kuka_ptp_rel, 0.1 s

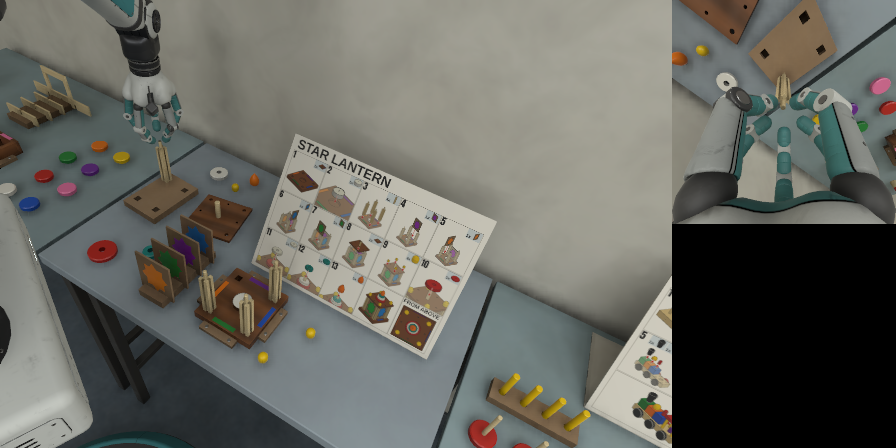R joints -54 54 73 0 52 -57, 450 530 159, 0 1 -100, -34 94 0, 34, tips 0 -25 147, 23 -8 147, 14 20 147, -14 20 146, -23 -7 147. Torso joints 784. Base. Camera 214 -346 755, 50 51 -70, 79 -59 13

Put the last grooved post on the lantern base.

PTP_REL {A1 0.00, A2 0.96, A3 -0.58, A4 -0.01, A5 -0.20, A6 -0.48}
GRIP(34.0)
